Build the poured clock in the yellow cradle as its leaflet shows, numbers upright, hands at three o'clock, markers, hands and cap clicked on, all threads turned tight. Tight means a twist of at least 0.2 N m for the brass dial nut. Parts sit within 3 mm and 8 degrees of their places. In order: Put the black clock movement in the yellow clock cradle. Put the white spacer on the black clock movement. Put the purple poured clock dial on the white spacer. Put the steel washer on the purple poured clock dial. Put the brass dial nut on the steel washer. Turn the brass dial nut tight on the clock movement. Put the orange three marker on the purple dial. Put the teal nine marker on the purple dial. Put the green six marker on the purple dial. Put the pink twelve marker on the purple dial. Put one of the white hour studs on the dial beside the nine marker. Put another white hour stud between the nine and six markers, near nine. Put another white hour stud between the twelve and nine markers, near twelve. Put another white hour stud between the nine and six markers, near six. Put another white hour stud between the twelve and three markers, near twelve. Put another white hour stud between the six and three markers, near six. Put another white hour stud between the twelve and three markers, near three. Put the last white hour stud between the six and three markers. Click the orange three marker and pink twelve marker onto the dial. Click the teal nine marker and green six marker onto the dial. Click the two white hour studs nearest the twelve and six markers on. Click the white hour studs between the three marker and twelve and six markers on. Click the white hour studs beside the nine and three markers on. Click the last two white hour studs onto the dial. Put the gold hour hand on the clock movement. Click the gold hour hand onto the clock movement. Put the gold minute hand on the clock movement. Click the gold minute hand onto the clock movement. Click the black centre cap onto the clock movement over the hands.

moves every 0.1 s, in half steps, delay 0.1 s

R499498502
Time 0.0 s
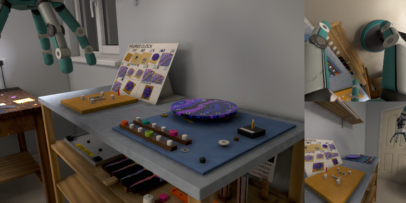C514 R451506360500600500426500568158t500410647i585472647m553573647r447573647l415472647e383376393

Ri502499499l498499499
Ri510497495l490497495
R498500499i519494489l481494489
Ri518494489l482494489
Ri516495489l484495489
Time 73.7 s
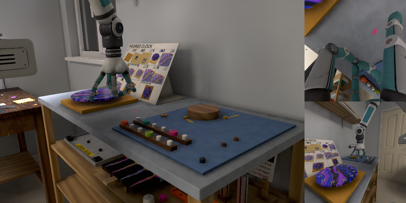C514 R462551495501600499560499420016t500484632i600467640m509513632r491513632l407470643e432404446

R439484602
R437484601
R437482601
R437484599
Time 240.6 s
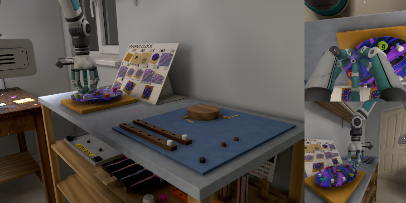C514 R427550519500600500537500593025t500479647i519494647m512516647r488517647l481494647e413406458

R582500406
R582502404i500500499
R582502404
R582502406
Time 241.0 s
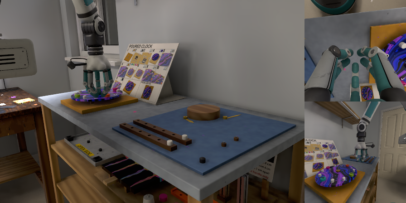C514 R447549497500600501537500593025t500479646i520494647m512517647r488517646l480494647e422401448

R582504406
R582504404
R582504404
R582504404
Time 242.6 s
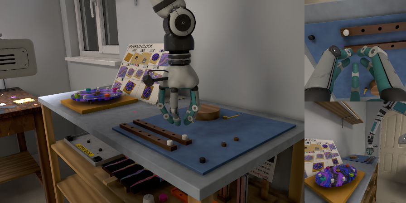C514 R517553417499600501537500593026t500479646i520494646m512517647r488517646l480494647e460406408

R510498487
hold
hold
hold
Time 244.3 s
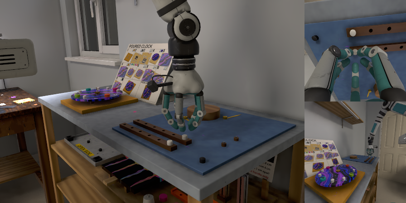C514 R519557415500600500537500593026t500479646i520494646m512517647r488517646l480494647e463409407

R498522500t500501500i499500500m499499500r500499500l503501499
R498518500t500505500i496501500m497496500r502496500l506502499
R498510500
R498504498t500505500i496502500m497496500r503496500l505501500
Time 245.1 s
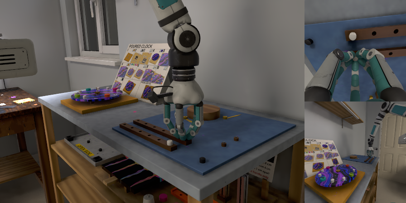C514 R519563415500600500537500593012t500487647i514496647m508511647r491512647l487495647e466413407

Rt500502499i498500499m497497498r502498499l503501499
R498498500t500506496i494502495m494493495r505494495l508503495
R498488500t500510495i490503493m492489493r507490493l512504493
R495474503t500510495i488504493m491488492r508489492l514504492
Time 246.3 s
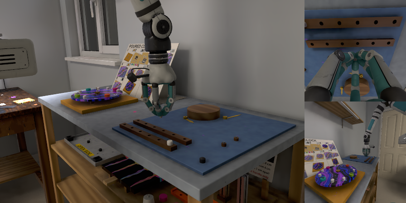C514 R502554447501600499530501595009t500488647i512496646m508510647r492510646l488496647e453405424

R439492614502492502500
R439490616502490502500
R439492614502490500500
R439492614502492500500
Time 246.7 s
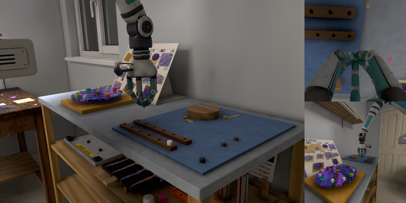C514 R488552473500600499523501597009t500488647i512496646m508510647r492510646l488496647e445405437

R439492614502492500500
R441490614502492500500
R441490614502492502500
R439490614502492502500
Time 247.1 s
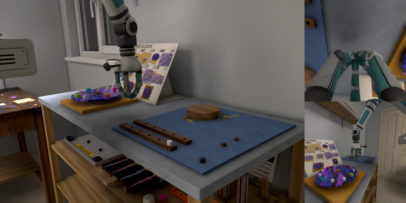C514 R476551496501600499518501598009t500488647i512496646m508510647r492510646l488496647e437408449

R439492612502490500500
R442494608502490500500
R448496595502492500500r506489493
R457500578502494500500
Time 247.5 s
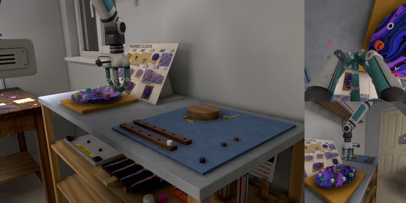C514 R461550525500600499510501600009t500488647i512496646m508510647r492510646l488496647e429415460

R474506550
R486508524
R495504507
hold
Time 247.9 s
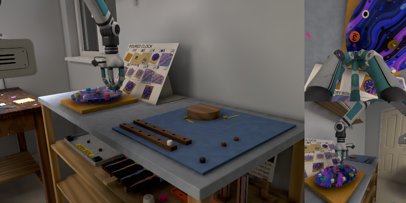C514 R455551538500600499507501600009t500488647i512496646m507510647r492510646l488496647e426421466

R500498498
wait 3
R501498496
R501498494
hold
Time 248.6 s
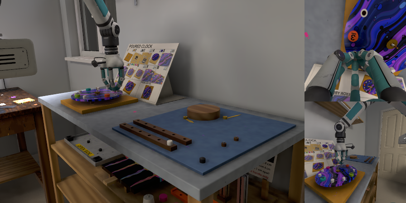C514 R455551538500600500507500600009t500488647i512496646m507510647r492510646l488496647e426421466

hold
hold
R500500498
R500504498
R500508498500498502500
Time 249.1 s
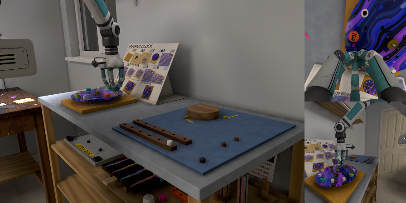C514 R455552538500600500507500600009t500488647i512496646m507510647r492510646l488496647e426421466

R500510498
R501510496
R499508496
R499506496
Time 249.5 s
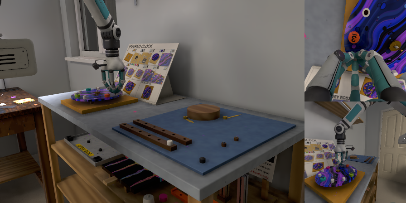C514 R455554538499600500506500600009t500488647i512496646m507510647r492510646l488496647e427423467

R500504498
R500502498
hold
hold
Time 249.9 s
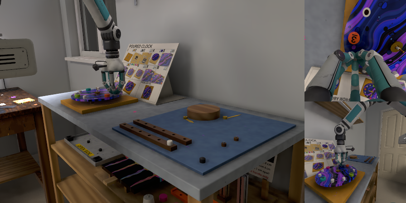C514 R455555538499600500506500600009t500488647i512496646m507510647r492510646l488496647e427424468

Rt500505497i495502497m496494496r503495497l507502496
Rt500499500i499500500m500499500r500499500l501500500
Ri501500500m500501500r500501500l499500500
Rm500501500r500501500
Rt500499499i501500499m500501499r499501499l499500499
R499498496t500499500m501501500
R498496498t500494500i505498500m503504500r497504500l495498500
R500492498t500498500i503499500m502502500r498502500l497499500
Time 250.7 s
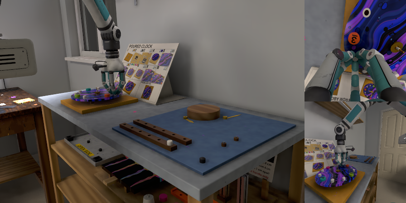C514 R455555538499600500506500600014t500485647i514496646m509512647r491512646l486495646e427424468

R500484498t500496500i505498500m503504499r497504500l495499500
R501478492t500497500l497499500
R509472471m502502500
R521468447i501499501
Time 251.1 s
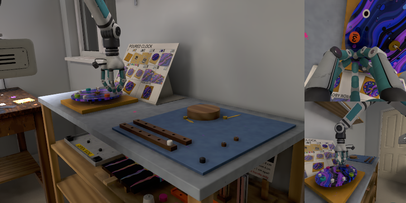C514 R455552537499600500506500600023t500481647i519494646m512516646r488516646l481494646e427422466

R534478416
R543490396
R547498386
R545502386
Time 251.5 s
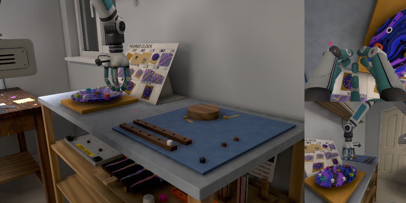C514 R462549521499600500506500600025t500480647i519493647m512516647r487516646l481494647e430412457

R545504386
R545502386
R545502386
R545502388
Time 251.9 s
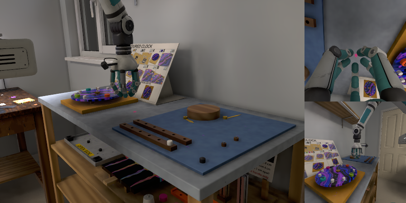C514 R473550492499600500506500600025t500480647i519493647m512516647r487517646l481494647e436405446

R545504386
R547504386
R545504386
R545502386
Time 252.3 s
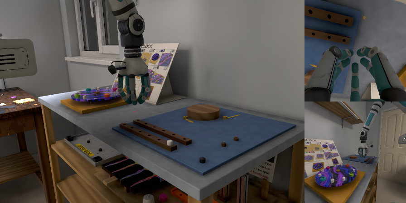C514 R484551467499600500506500600025t500480647i519493647m512516647r487517646l481494647e442402434

R547502386
R546504388
R545504388498500498500
R545504386
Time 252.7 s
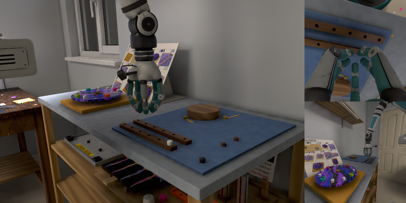C514 R494552442499600501506500600025t500480647i519493647m512516647r487517646l481494647e448400422

R547502386
R546502390
R540504403
R531504420
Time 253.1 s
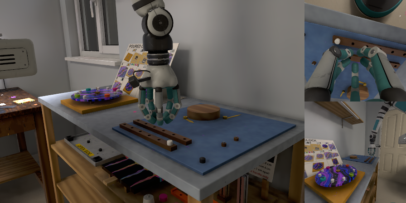C514 R504553418500600501506499600025t500480647i519493647m512516647r487517646l481494647e454401409

R523500445
R513498468
R505500485
hold
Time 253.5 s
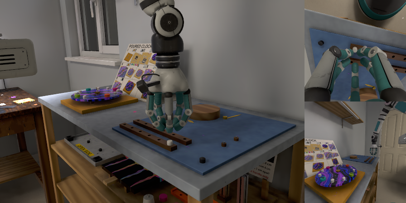C514 R508553407500600500506500600025t500480647i519493647m512516647r487517646l481494647e457403402

hold
hold
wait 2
R498498502
hold
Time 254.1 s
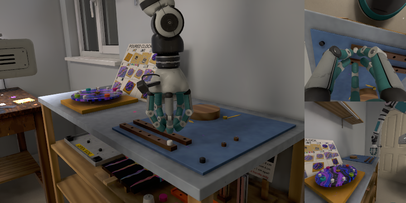C514 R509554407500600500506500600025t500480647i519493647m512516647r487517646l481494647e457403402

hold
hold
R496508499
R496518497
R496522497
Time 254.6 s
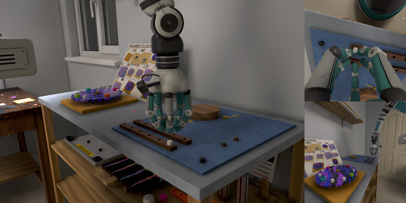C514 R508554407500600500506500600025t500480647i519493647m512516647r487517646l481494647e457403402

R498524498
R496524497
R498522498t500502500i498501500m499499500r501500501l502501500
R498516500t500505500i495502500m497496500r503497501l505502500
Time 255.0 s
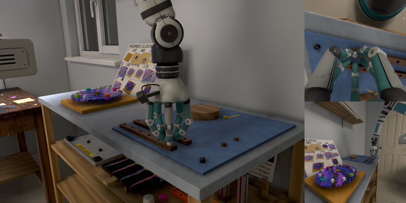C514 R508560407500600500506500600025t500480647i519493647m512516647r487517646l481494647e461407403

R498512500t500505500i495502500
Rt500505500i495502500m497496500r504495500l505502500
Rt500505500i494502500m496496500r504495500l505502500
Rt500505500i494502500m496496500r504495500l505502500
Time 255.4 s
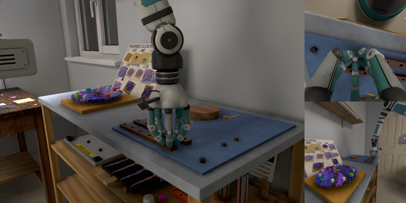C514 R508563407500600500506500600016t500485647i515495647m510513647r490514647l485495647e463409403

Rt500506499i496501499m496495499r504494499
R498500500t500503498i494502496m497496497r504495496l505501497
Rt500506496i490503493m494492494r506491493l510503494
R498498500t500509494i486505491m492489491r508488490l514504491
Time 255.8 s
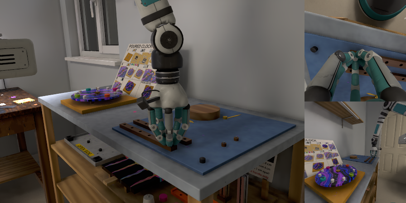C514 R508563407500600500506500600011t500488648i512496648m508511648r492511648l487496648e463409403

R498486500r508489492l513504492
R495474503i487504492m493490493
R479468527t500508495
R462470557500498500500
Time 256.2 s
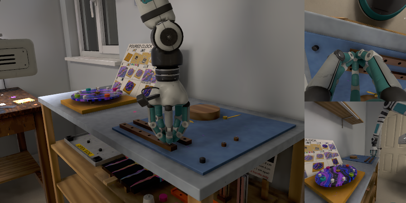C514 R508560407500600500506500600009t500488647i512496647m508510647r493511647l488496647e461407403

R446476584
R435484601502498500500
R430488606502496500500
R430490608
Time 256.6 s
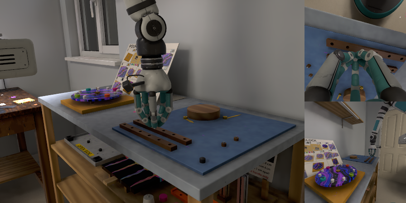C514 R497555425500600500505500600009t500488646i512496647m508510647r493511647l488496647e453401412

R430492608502498500500
R430492608502496502500
R430492608
R431490610502498500500
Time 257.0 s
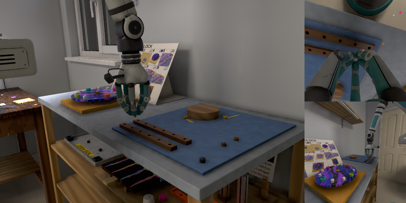C514 R481554449500600500502500600009t500488646i512496647m508510647r493511647l488496647e444399426

R431490610502496500500
R432492609
R432492607502498502500
R432492609502498500500
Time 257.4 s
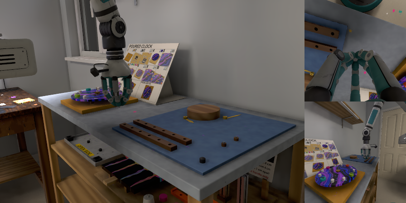C514 R466552474501600499500501600009t500488646i512496647m508510647r493511647l488496647e434399438

R432492609502496500500
R432492609
R432492609502498502500
R434492607502498502500
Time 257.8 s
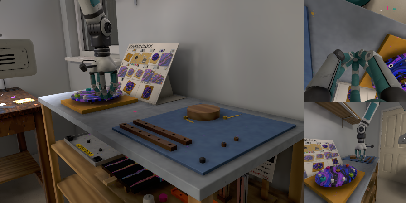C514 R451550498501600499498501600009t500488646i512496647m508510647r493511647l488496647e425402449

R441496592502496500500
R452500573
R470506548
R484510524
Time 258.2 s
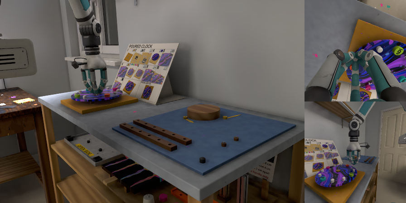C514 R437550519501600499496501600009t500488646i512496647m508510647r493511647l488496647e418408458

R493506507
hold
hold
R500498498
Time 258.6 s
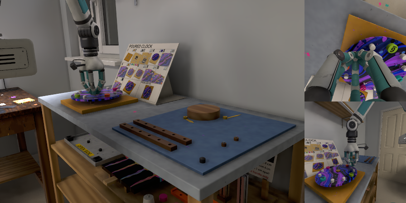C514 R435552523500600500496500600009t500488646i512496647m508510647r493511647l488496647e417410460

hold
R503502496
R503506496502500502500
R503508496
R503508496
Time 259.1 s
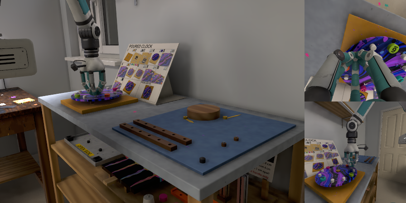C514 R436553523499600500496500600009t500488646i512496647m508510647r493511647l488496647e417411461

R500508498i488505493r506489493l513503492
R498508498
R498506498
R500504498
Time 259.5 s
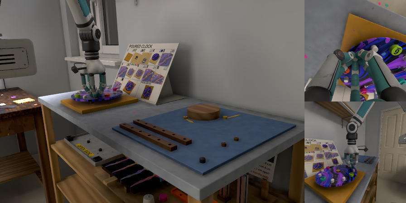C514 R436555523499600500496500600009t500488646i512496647m508510647r492510647l488496647e418412462

hold
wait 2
R500498498t500504498i494502496m497495497r503495497l507502496
R500500498t500501500i499500500m500499500r500499500l501500500
Rt500499500i501500500m500501500r500501500l499500500
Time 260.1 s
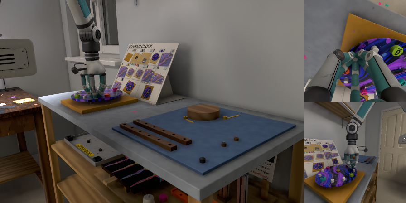C514 R436556523499600500496500600010t500488646i512496647m508510647r492510647l488496647e418413462

Rm500501500r499501500
R501498496t500499499i501500499m500501499l499500499
R499496496m501501499r499501499
R498494498t500495500i505499500m503504500r497504500l495498500
R500492498t500495500i506498500m503505500r497504500
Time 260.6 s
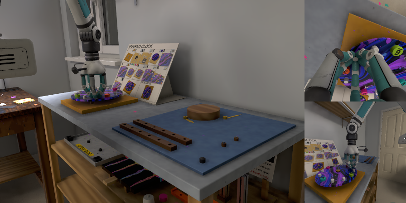C514 R436556523499600500496500600014t500485646i514495647m509512646r491512647l486495647e418412462

R500490498i504499500m502503500l496499500
R499488496
R499478496
R500468498
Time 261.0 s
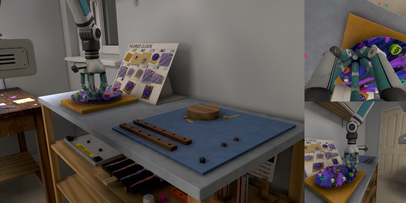C514 R436554523499600500496500600023t500481646i518494647m512516646r489516647l482494646e418411461

R500470498
R499480496
R499490496
R500496498
